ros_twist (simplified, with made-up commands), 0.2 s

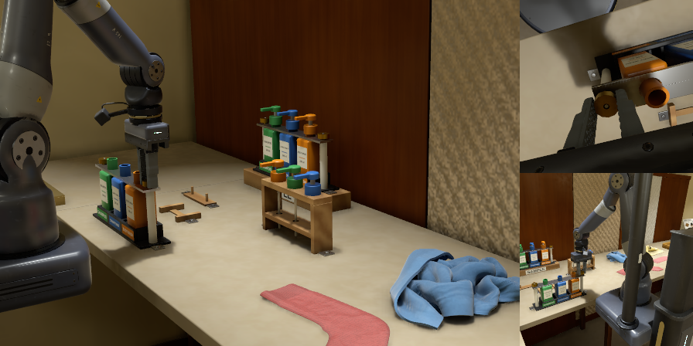R 362 133 138, -1 0 -100, -3 100 0, 25. Base. Camera -243 -1394 549, 48 85 -24, 87 -50 -3

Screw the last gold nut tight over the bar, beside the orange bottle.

twist: {linear: {x: 0.000, y: 0.000, z: 0.000}, angular: {x: 0.01, y: -0.06, z: -2.12}}
gripper: {position: 0.000}
cmd_vel: {linear: {x: 0.000, y: 0.000}, angular: {z: 0.00}}
